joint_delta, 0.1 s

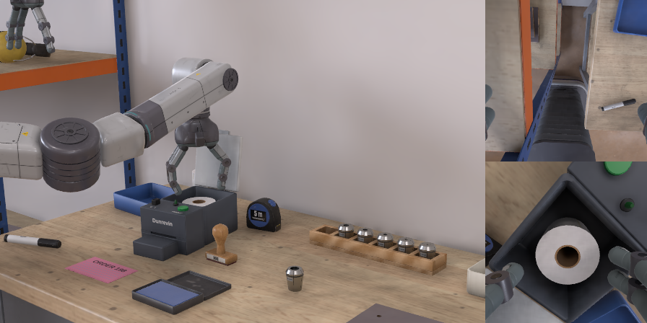R joints 82 50 -53 60 -112 105 40, 650 -453 1010, 0 0 -100, -80 60 0, 77, tips 0 -48 145, 12 46 147, -12 46 147. L joints 144 4 -124 52 -38 100 -52, 565 -2 1294, 0 0 -100, 0 -100 0, 126, tips 0 75 145, 12 -74 147, -12 -74 147. Torso joints 243. Camera -520 -1641 1484, 72 65 -25, 67 -75 -3

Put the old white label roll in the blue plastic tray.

R495501500500500494500501t500499500i500500500m500500500
